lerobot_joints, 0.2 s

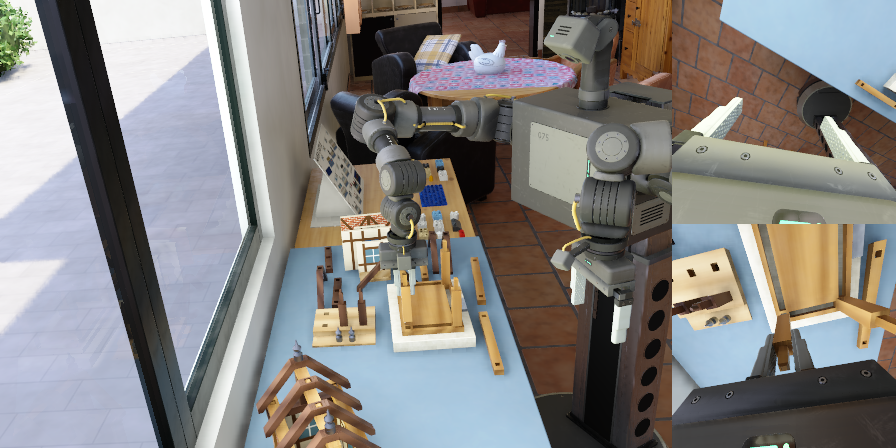R joints 102 15 -112 103 -69 8 115, 499 -119 153, -1 0 -100, -88 47 0, 21. L joints 143 51 -132 116 -79 28 131, 441 400 336, 0 0 -100, -26 -97 0, 110. Torso joints 721. Base. Camera 1198 1054 978, -38 -82 -42, -89 45 -10
{"right_j1.pos": 102.5, "right_j2.pos": 15.3, "right_j3.pos": -111.9, "right_j4.pos": 103.0, "right_j5.pos": -69.3, "right_j6.pos": 7.9, "right_j7.pos": 114.9, "right_grip.pos": 19, "left_j1.pos": 142.8, "left_j2.pos": 50.9, "left_j3.pos": -132.5, "left_j4.pos": 115.5, "left_j5.pos": -78.5, "left_j6.pos": 28.5, "left_j7.pos": 130.5, "left_grip.pos": 100, "t1.pos": 721.1, "forward.pos": 0.0, "left.pos": 0.0, "turn_left.pos": 0.0}

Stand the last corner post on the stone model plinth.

{"right_j1.pos": 101.5, "right_j2.pos": 15.1, "right_j3.pos": -112.3, "right_j4.pos": 102.6, "right_j5.pos": -69.0, "right_j6.pos": 7.0, "right_j7.pos": 114.6, "right_grip.pos": 0, "left_j1.pos": 142.8, "left_j2.pos": 50.9, "left_j3.pos": -132.4, "left_j4.pos": 115.5, "left_j5.pos": -78.6, "left_j6.pos": 28.5, "left_j7.pos": 130.5, "left_grip.pos": 100, "t1.pos": 721.1, "forward.pos": 0.0, "left.pos": 0.0, "turn_left.pos": 0.0}
